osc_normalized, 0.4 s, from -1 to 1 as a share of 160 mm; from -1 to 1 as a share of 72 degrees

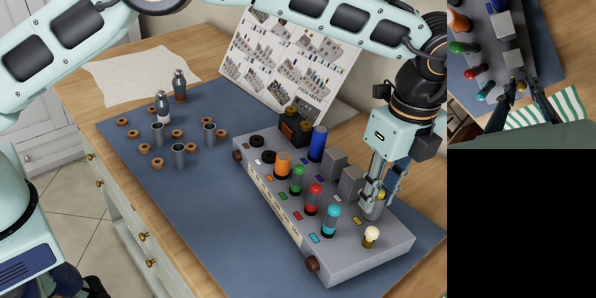R 582 -336 118, 0 -1 -100, 98 -21 0, 28. Base. Camera 117 -523 600, 44 61 -66, 81 -59 0

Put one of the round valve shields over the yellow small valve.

[0.001, -0.001, -0.030, 0.000, 0.000, 0.000, 1.00, 0.000, 0.000, 0.000]
